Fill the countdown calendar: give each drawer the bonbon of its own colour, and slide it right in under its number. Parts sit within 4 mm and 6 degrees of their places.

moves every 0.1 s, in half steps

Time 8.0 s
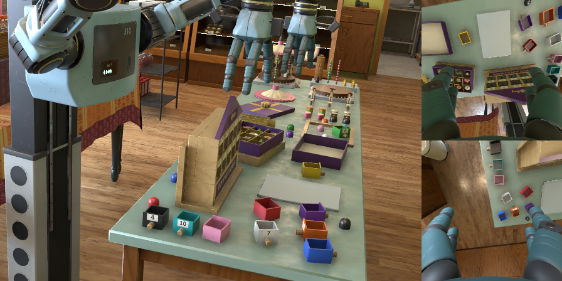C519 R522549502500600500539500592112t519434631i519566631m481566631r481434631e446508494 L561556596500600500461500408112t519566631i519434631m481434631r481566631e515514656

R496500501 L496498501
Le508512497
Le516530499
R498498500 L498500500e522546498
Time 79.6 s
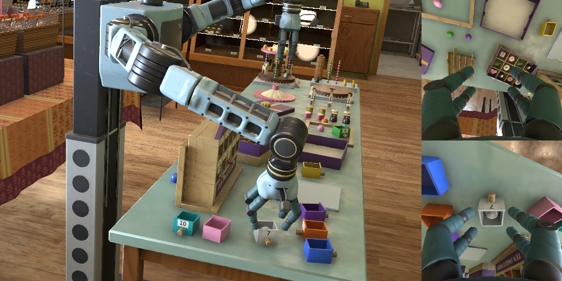C519 R543628514498595531400500491049t519467631i519533631m481532631r481468631e474551519 L567563686500600500494500400054t519535631i519465631m481465631r481535631e524530746

R499526472
R501538469
R500540476t500505500i500495500m500495500r500505500
R500530486
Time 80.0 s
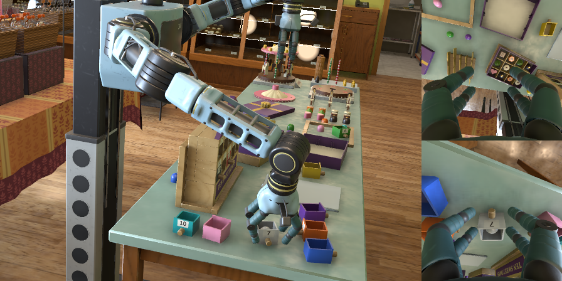C519 R543634509497595531400500491046t519469631i519531631m481531631r481469631e478555521 L567563686500600500494500400054t519535631i519465631m481465631r481535631e524530746

Rt500505500i500495500m500495500r500505500
Rt500505500i500495500m500500499r500501500
Rt500505500i500495500
Rt500502500i500496499m500495499r500505499
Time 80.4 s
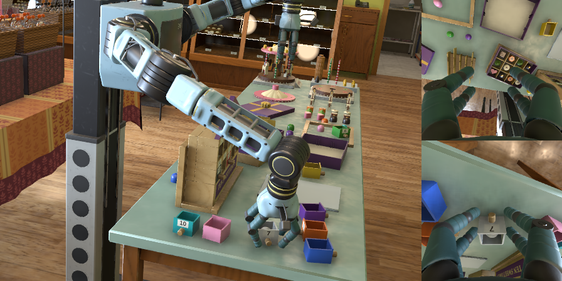C519 R543635508498595531400500491034t519475631i519526631m481531631r481470631e479556522 L567563686500600500494500400054t519535631i519465631m481465631r481535631e523530746

Rt500508497i500485495m500482496r500518495
Rt500516494i500474489m500470490r500530489
Rt500518493i500472488m500466487r500534487
R498490500504500501500t500510496i500484493m500469489r500530489
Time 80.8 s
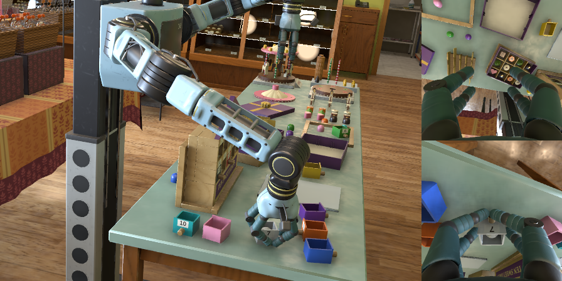C519 R543635508497595531400500491000t519490625i519503622m481528631r481472631e479556522 L567563686500600500494500400054t519535631i519465631m481465631r481535631e524530746

R498476502508500501500t500488505i500518507m500495500r500505500
R497458505508496501500i500521509m500494501r500506501
R496442513504490499500m500492500r500507500
R492434540502470500500m500490500r500509500
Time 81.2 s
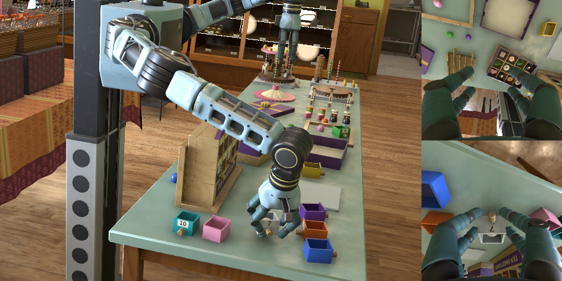C519 R543628509496594534401500488027t519478631i519521631m481529632r481471632e479554521 L567563686500600500494500400054t519535631i519465631m481465631r481535631e524530746

R489432571500450500500m500489499r500511499
R489436593500430502500m500488498r500512498
R488438601500416502500m500487497r500513497e509466503
R486442604502410502500m500486497r500514497e518468509
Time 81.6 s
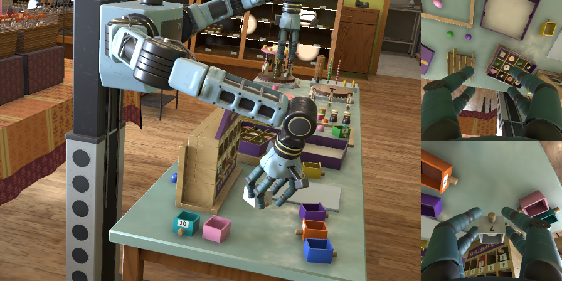C519 R541617524482594529415500448029t519477631i519523631m481529633r481471633e477548520 L567563686500600500494500400054t519535631i519465631m481465631r481535631e524530746

R486444604502408502500m500485496r500515496
R485446606502408502500m500484496r500516496
R482444604500412502500m500483495r500517495
R477450595500426502500r500518495
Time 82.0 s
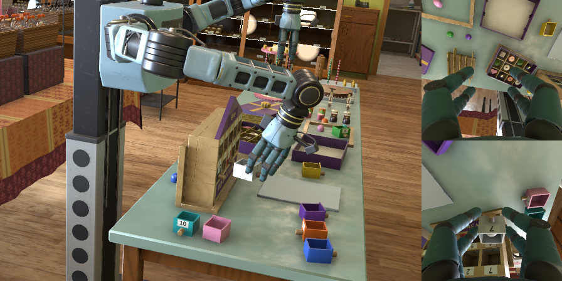C519 R538608542469594515454499411030t519477631i519523631m481528632r481471632e480543522 L567563686500600500494500400054t519535631i519465631m481465631r481535631e524530746

R470460580502442502500m500482494r500519494
R466474554502462502500m500481494r500520494
R468486529m500480494r500520494
R478496512502492500500m500479494r500521494
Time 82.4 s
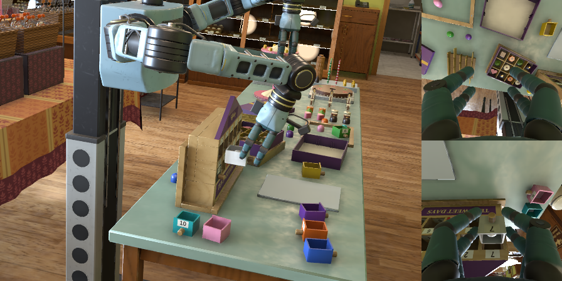C519 R533603551466594508474499403030t519477631i519523631m481529632r481472632e480541522 L567563686500600500494500400054t519535631i519465631m481465631r481535631e524530746

Rm500478493r500522493
Rm500477493r500523493
Rm500476492r500523492
Rm500475492r500524492
R496498503m500474491r500525491
R492494501m500473491r500526491
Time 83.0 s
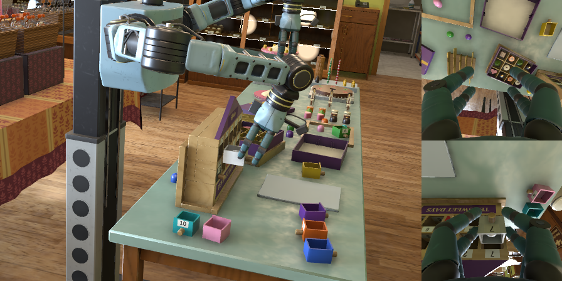C519 R533603551466594509475500403030t519477631i519523631m481528632r481472632e479541521 L567563686500600500494500400054t519535631i519465631m481465631r481535631e524530746

R486492502502502498500r500527491
R477492506m500472490r500527490
R469496507m500471490r500528490
R463498510m500470489r500529489
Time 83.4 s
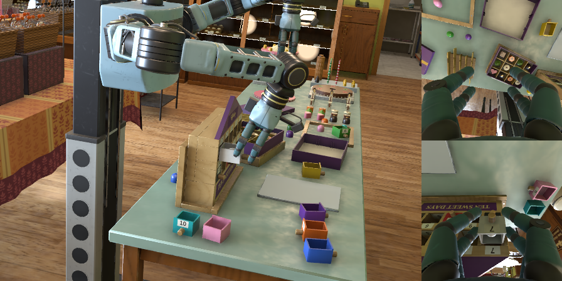C519 R529603552468594510474501403030t519477631i519523631m481528632r481472632e476541520 L567563686500600500494500400054t519535631i519465631m481465631r481535631e524530746

R459498511m500469489
R461500510m500468488r500530488
R467500509t500493500i500507500m500474490r500524490e476496492
R477500506t500481500i500519500m500486495r500512495
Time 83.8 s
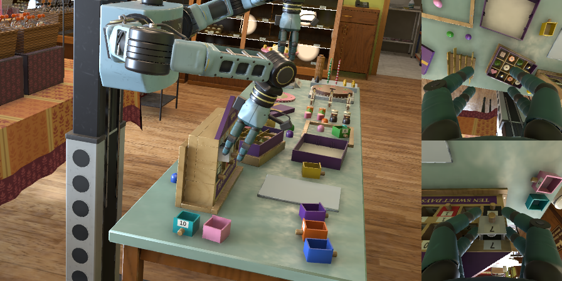C519 R523603553468594510474501403032t519476631i519524631m481528632r481472632e471542518 L567563686500600500494500400054t519535631i519465631m481465631r481535631e524530746

R485500505t500474500i500526500m500497498r500501498
Rm500501499r500498499
Rm500505500r500494500
R498500502m500508501r500491501
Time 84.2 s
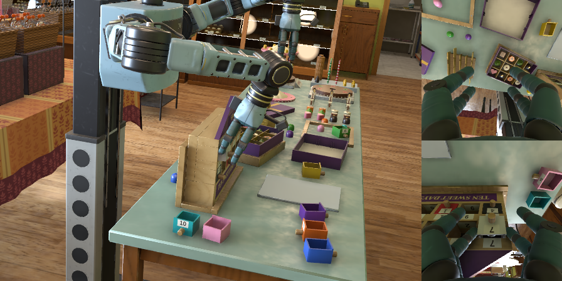C519 R521603554467594510474501403080t519451631i519547632m481531631r481469630e470541518 L567563686500600500494500400054t519535631i519465631m481465631r481535631e524530746

R498502500498500502500m500511501r500487501
R498502500m500515500r500485500
R498502500499500504500m500513500r500488500
R500500500m500510500r500492500
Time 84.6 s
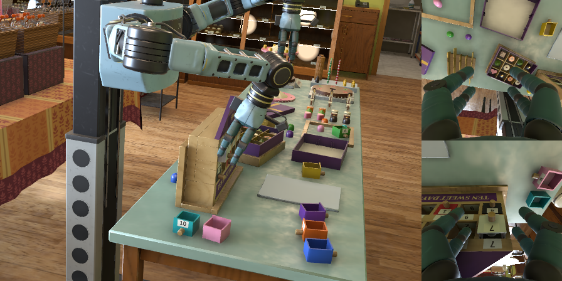C519 R521603554466594509474500403083t519450631i519549631m481544631r481455631e471541518 L567563686500600500494500400054t519535631i519465631m481465631r481535631e524530746

R504498499t500505500i500495500m500496500r500505500
R512498498i500491500m500496500r500505500
R522498496t500511500i500489500m500491500r500510500
R528498496500504498500t500511500i500489500m500496500r500505500
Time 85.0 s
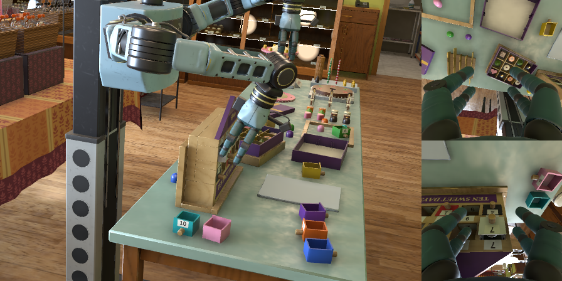C519 R523603554465593509474500403071t519456631i519543631m481543632r481457631e473541519 L567563686500600500494500400054t519535631i519465631m481465631r481535631e524530746

R531496501500510498500t500505500i500496500m500496500r500505500
R528498520500516498500t500505500i500496500m500496500r500505500
R521500539500520500500m500496500
R502500538500516500500t500501500i500499500m500500499r500501500
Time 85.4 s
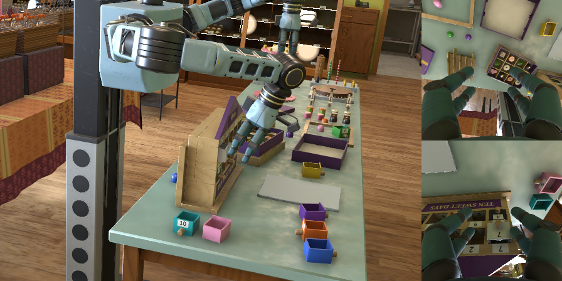C519 R529603556466593512466500406057t519464631i519537631m481538632r481463631e477541521 L567563686500600500494500400054t519535631i519465631m481465631r481535631e524530746

R484500529t500505499i500492499m500494499r500507499
R470500515t500501500i500499500m500498500r500501500
R467500509m500498500
R473500506
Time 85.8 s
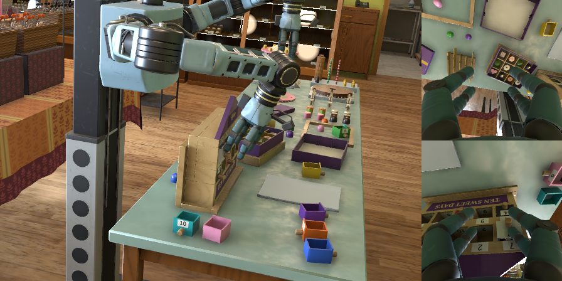C519 R525603560467593513463500407052t519466631i519534631m481535631r481466631e475541520 L567563686500600500494500400054t519535631i519465631m481465631r481535631e523530746

R481500505t500499500
hold
R496498499
R512498488500498500500
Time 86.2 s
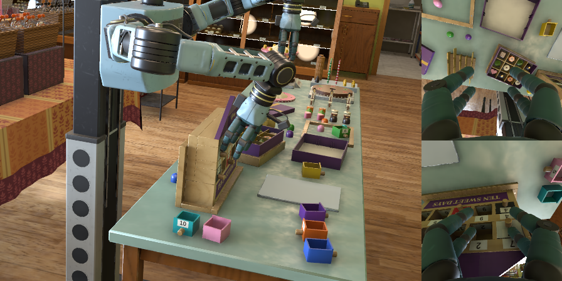C519 R524603561467593513463500407054t519465631i519535631m481535631r481465631e474541519 L567564686500600500494500400054t519535631i519465631m481465631r481535631e524530746

R527496477500494500500
R527496479
R516498489500496500500
hold
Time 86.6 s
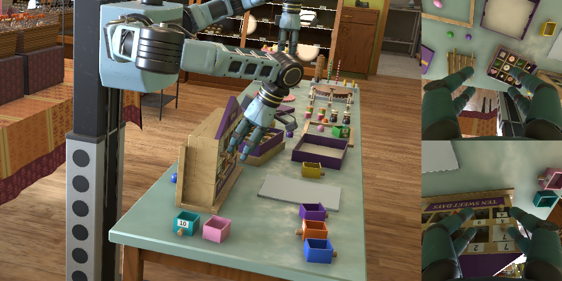C519 R528603557466593512466500406054t519465631i519535631m481535631r481465631e476541520 L567563686500600500494500400054t519535631i519465631m481465631r481535631e524530746

hold
R496498501
hold
hold
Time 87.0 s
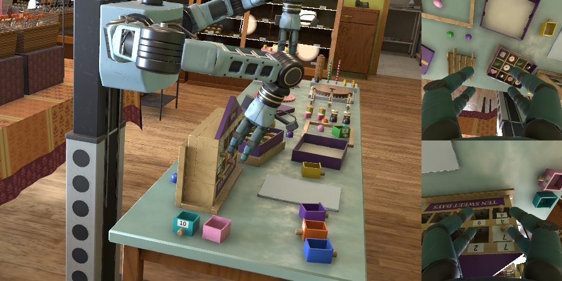C519 R528603557466593512466500406054t519465631i519535631m481535631r481465631e476541520 L567563686500600500494500400054t519535631i519465631m481465631r481535631e523530746

R498500498
hold
R498500498
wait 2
R513498496e515494508 L502512512500504500500t500495500i500505500m500505500r500495500
R529496491e527488514 L506528525500510502500
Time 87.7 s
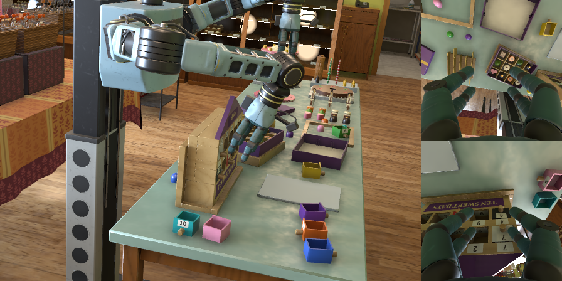C519 R528603557466593512466500406054t519465631i519535631m481535631r481465631e477541520 L567564687500600500493500400053t519534631i519466631m481465631r481535631e523530746

R543488489498500498500e531486517 L516556550501522508500t500495500i500505500m500505500r500495500
R542472487497500492500e522488513 L526578571502536512500t500495500i500505500m500505500r500495500
R524438488493500485500e492480499 L533598588505550515500t500499500i500501500m500501500r500499500
R502400488492500475500e464468488 L534606596507558517500t500494499i500510498m500510498r500490498
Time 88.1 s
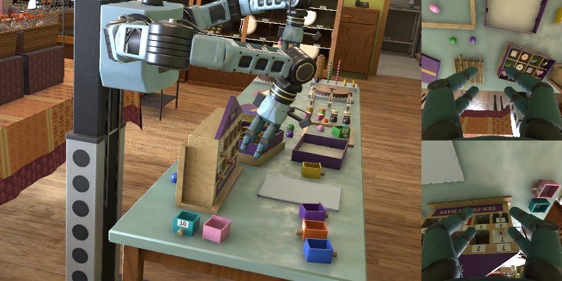C519 R536598555470595511466500406054t519465631i519535631m481535631r481465631e480538522 L571576697494600502474500403041t519528631i519471631m481471631r481529631e521536750

R486368486488500465500 L532608596509566517500t500498500i500502500m500503500r500497500
R477358485485500460500 L532608596511570516500t500494499i500509498m500509498r500491498
R477368485486500466500 L532610596513572516500t500501501i500498501m500499501r500502501
R482388489490500473500 L534610596515570516500
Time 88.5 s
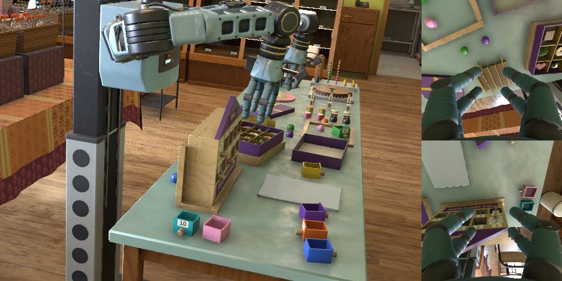C519 R533575552491600503466500406054t519465631i519535631m481535631r481465631e469532519 L577596715485598511438500422031t519524630i519477630m481477630r481523630e521541751

R489418492493500483500 L536612596516568514500
R491446495496500490500 L535610594518564511500t500501500r500502500
R493472497 L530598586515554508500
L524582571513542504500m500499500
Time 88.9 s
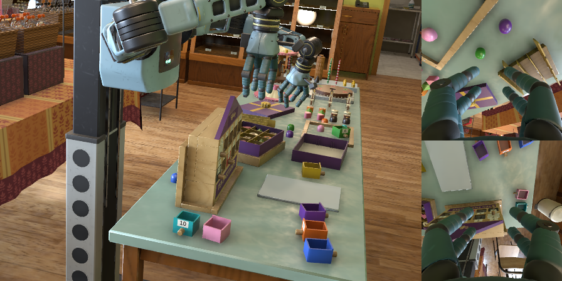C519 R532564551500600500466500406054t519465631i519535631m481535631r481465631e466530519 L583615732484595526413499450037t519526631i519473631m481474631r481527631e524546749

L519558552508528501500
L512538535506516499500
L507518517
L501506506
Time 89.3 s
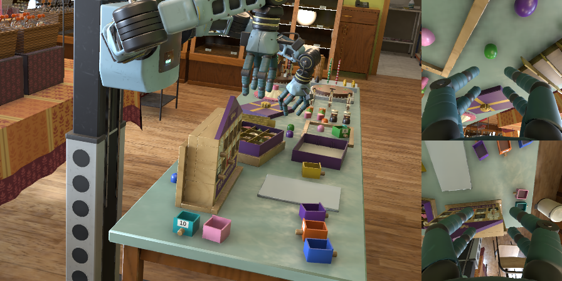C519 R532563551500600500466500406054t519465631i519535631m481535631r481465631e466530519 L586623739486594532408499462037t519526631i519473631m481473631r481527631e525548748

hold
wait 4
L498498498
hold
hold
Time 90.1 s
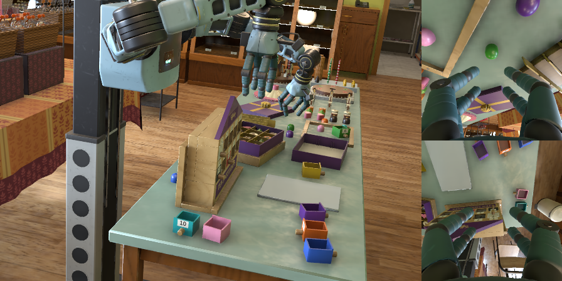C519 R532563551499600500466500406054t519465631i519535631m481535631r481465631e466530519 L586624739487594532407500462037t519526631i519473631m481473631r481527631e525548748

L498516498
L498534498
L498550498
L498552498498502498500e514512488
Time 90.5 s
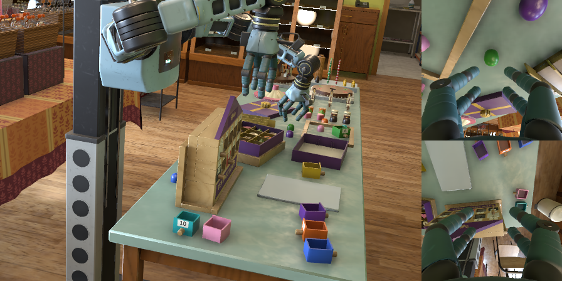C519 R532563551499600500466500406054t519465631i519535631m481535631r481465631e466530519 L586630739487594532407500462037t519526631i519473631m481473631r481527631e526549747

L498542498e514510488
L498528498t500494500i500506500m500506500r500494500e511502490
L496514501500500500500t500497500i500503500m500502500r500498500e507504493
Lt500495499i500508498m500508498r500493499
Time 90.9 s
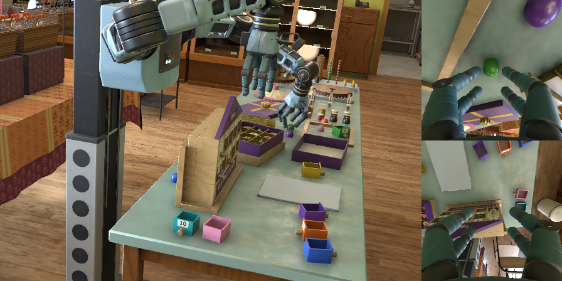C519 R532563551499600500466500406054t519465631i519535631m481535631r481465631e466530519 L586635739487594531407500463030t519523631i519477631m481476631r481524631e528550745

Lt500495500i500505500m500505500r500495500
Li500505500m500505500
Lt500496501i500503501m500504501r500496501
Lt500499500i500501500m500504500r500496500
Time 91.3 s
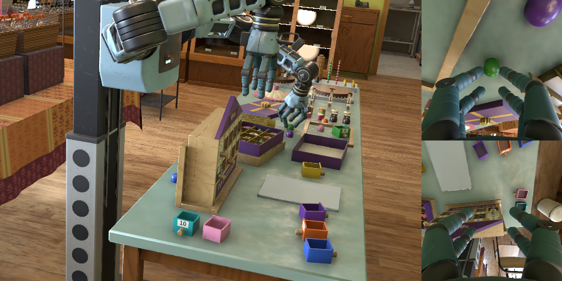C519 R532563551499600500466500406054t519465631i519535631m481535631r481465631e466530519 L586635739487594532407500463022t519519632i519481631m481482631r481519631e528551745

Lt500498499i500503499m500502499r500498499
R498498500 Lt500495498i500507498m500505498r500495498
hold
Li500508498m500504499r500496499
L498498498
hold
Lt500495499i500507498
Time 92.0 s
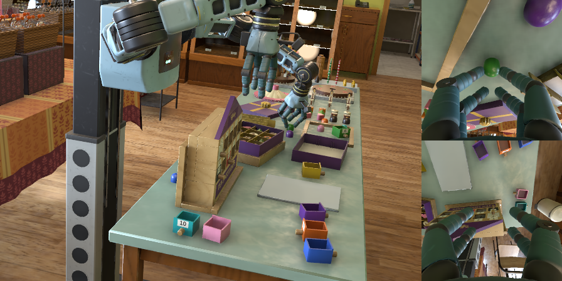C519 R532563551499600500466500406054t519465631i519535631m481535631r481465631e466530519 L586635739487594532407500463020t519518631i519482631m481488629r481513629e528551745

L498496500
L498486500
L498474500
L498460502
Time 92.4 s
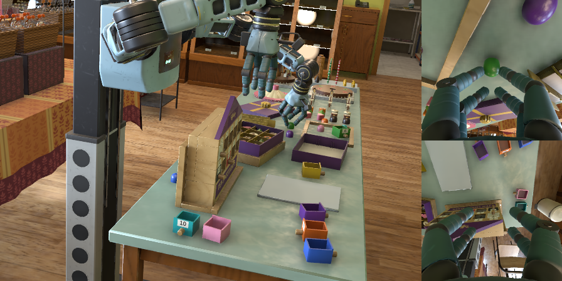C519 R532563551499600500466500406054t519465631i519535631m481535631r481465631e466530519 L586632739487594531407500463020t519518631i519482631m481488629r481512629e527550746

L497452509500496500500
L497452531500490500500
L495458558500482500500
L496464586500476500500
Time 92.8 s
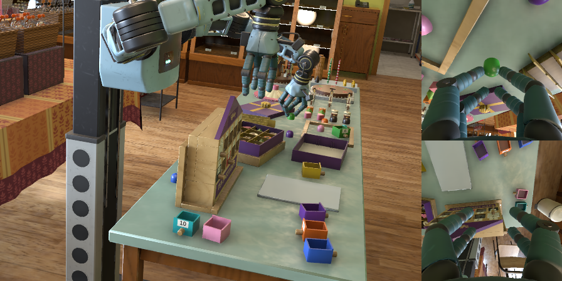C519 R532563551499600500466500406054t519465631i519535631m481535631r481465631e466530519 L586625745485594530410500456020t519518631i519482631m481488629r481512629e524548748

L494468602500470500500
L496472600502472500500
L493478584502476500500
L495484559502486500500
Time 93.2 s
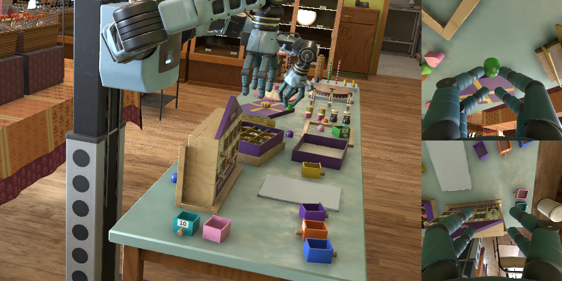C519 R532563551499600500466500406054t519465631i519535631m481535631r481465631e466530519 L585620762480594527418500442020t519518631i519482631m481488629r481512629e522548750

L496488537502492500500
L497492519
L497496509
hold
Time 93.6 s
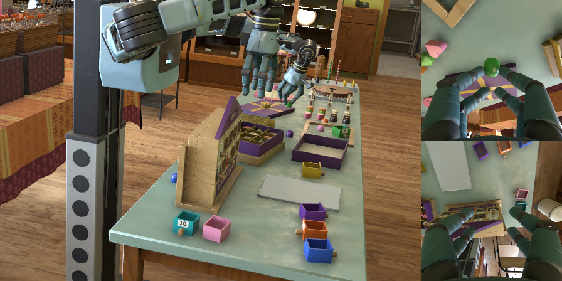C519 R532563551499600500466500406054t519465631i519535631m481535631r481465631e466530519 L585619766480594527420500441020t519518631i519482631m481488629r481512629e522548751

hold
hold
B501501499
B505504490
B512510473
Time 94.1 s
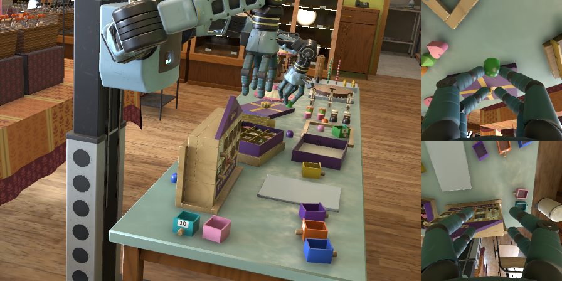C519 R532563550500600500465500406054t519465631i519535631m481535631r481465631e466530519 L587619765480594528419500441020t519518631i519482631m481488629r481512629e524548750

B520516456
B526520444
B528521440
B526521443
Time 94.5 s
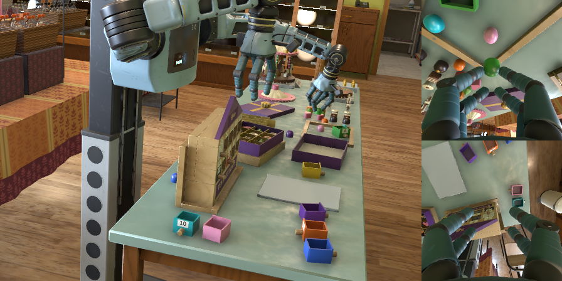C519 R529563543499600500451500413054t519465631i519535631m481535631r481465631e458530522 L617620746485594531411500455020t519518631i519482631m481488629r481512629e552548741

B522517453
B515511468
B506505486
hold
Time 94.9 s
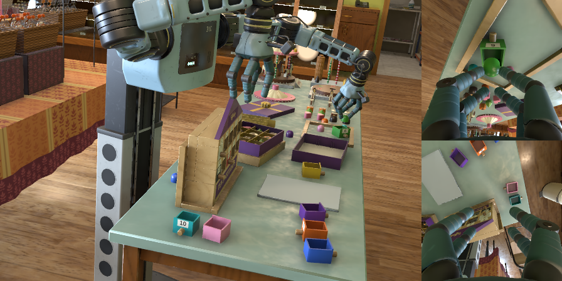C519 R526563539499600500442500419054t519465631i519535631m481535631r481465631e453530525 L634620731488594532407500464020t519518631i519482631m481488629r481512629e569548734

hold
L496498501
hold
hold
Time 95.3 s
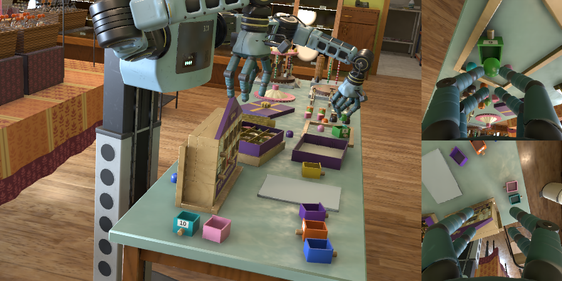C519 R525563539500600500442500418054t519465631i519535631m481535631r481465631e453530525 L633619732488594532407500464020t519518631i519482631m481488629r481512629e568548734

hold
hold
hold
L495502505
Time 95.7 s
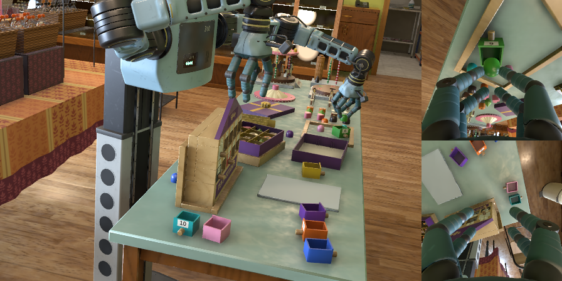C519 R525563539499600500442500418054t519465631i519535631m481535631r481465631e453530525 L633619732488594532407500464020t519518631i519482631m481488629r481512629e568548734

L495510507
L495520509
L495528509
L495530507
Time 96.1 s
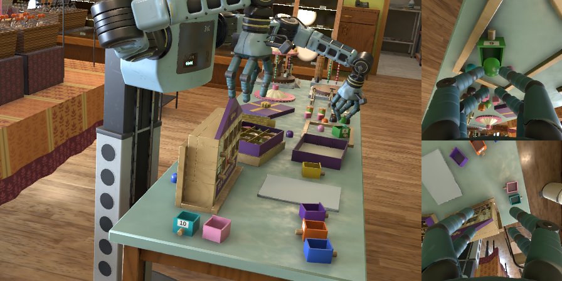C519 R526563539499600500442500418054t519465631i519535631m481535631r481465631e453530525 L633623733488594532407500464020t519518631i519482631m481488629r481512629e568549734

L496530503
L496524501
L498518500t500497499i500506498
L498510500t500499500i500502500
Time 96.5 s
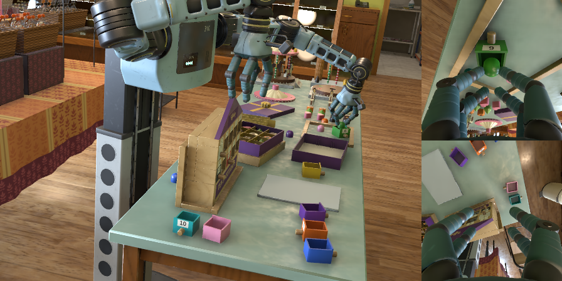C519 R526563539499600500442500418054t519465631i519535631m481535631r481465631e453530525 L633627734488594532407500464020t519518631i519482631m481488629r481512629e569550733

Lt500501500i500499500m500499500r500501500
L496500499t500503500i500497500m500496500r500504500
Lt500505499i500495499m500494500r500506500
Lt500515499i500485499m500482501r500517501
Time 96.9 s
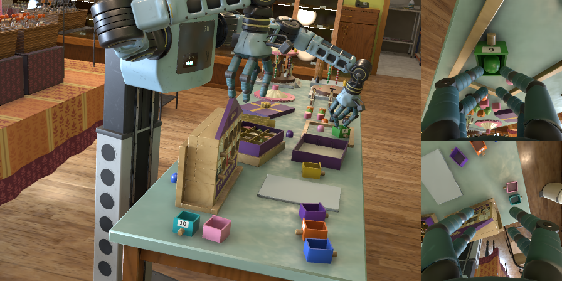C519 R526563539499600500442500418054t519465631i519535631m481535631r481465631e453530525 L633628734488594532407500464026t519521631i519479631m481485629r481515629e569551733

L498498500t500513500i500488500m500483502r500517502
L498494500t500509500m500486501
L498488498
L502486486496500499500m500496500r500504500
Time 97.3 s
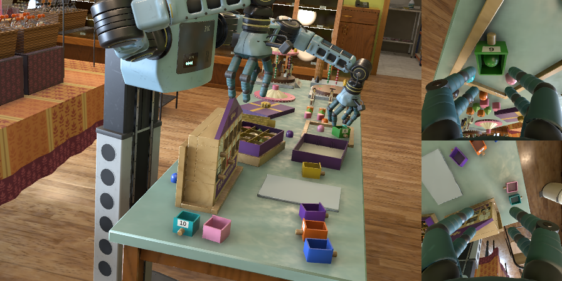C519 R526563539499600500442500418054t519465631i519535631m481535631r481465631e453530525 L633628734488594532407500464049t519533631i519468631m481469631r481531631e569550734

L508490472491500497500
L512500462491500495500
L512506460491500495500
L507508470
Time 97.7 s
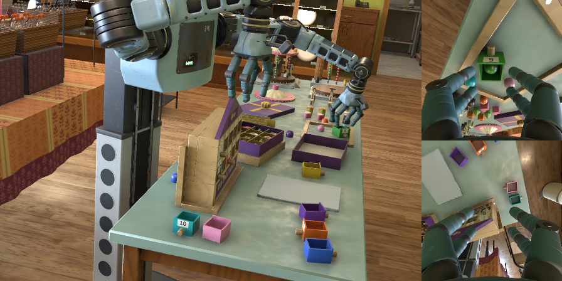C519 R526563539499600500442500418054t519465631i519535631m481535631r481465631e453530525 L635627728490596528407500464050t519533631i519468631m481467631r481533631e570550732

hold
hold
hold
hold
hold
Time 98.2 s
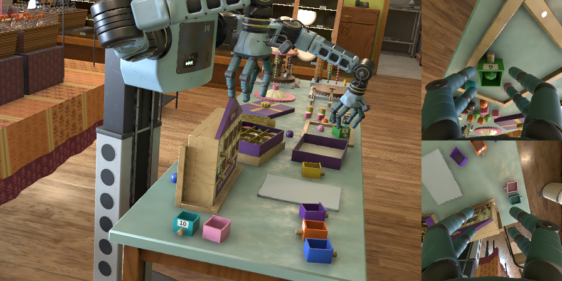C519 R526563539499600500442500418054t519465631i519535631m481535631r481465631e453530525 L635628726490596526407500464050t519533631i519468631m481467631r481533631e570551731

L504512485
L510526474
L511536470
L508538476t500494500i500505500m500505500r500495500
